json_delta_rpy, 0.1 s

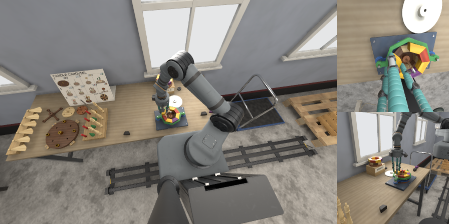R 442 131 126, -1 0 -100, 61 -79 0, 40. Base. Camera 3 159 939, 46 -7 -89, -16 -99 0

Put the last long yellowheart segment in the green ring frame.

{"arm": {"position": {"x": 0.3, "y": -1.3, "z": -1.5}, "grip": 0.24}}
